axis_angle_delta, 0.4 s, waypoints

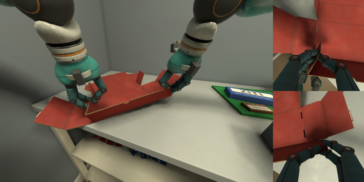R 502 -124 916, 41 5 -91, 21 -98 4, 0, tips 0 -3 138, 12 19 146, -12 5 142. L 444 139 900, 31 4 -95, 42 -90 10, 0, tips 0 3 143, 12 -7 145, -12 -17 148. Base. Head 0 28. Camera 199 0 1064, 88 0 -47, 0 -100 0

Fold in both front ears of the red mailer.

right position: -0.3 0.3 -0.3; rotation: -0.24 0.05 -0.97 1.8; gripper: 6.3; thumb: 0.0 -4.1 0.7; index: 0.0 0.6 0.1; middle: 0.0 3.4 0.4
left position: 0.3 -0.2 -0.1; rotation: -0.88 -0.22 0.42 0.8; thumb: 0.0 -2.6 -1.9; index: 0.0 2.4 -1.3; middle: 0.0 3.1 -1.4
base: 0.0 0.0 0.0
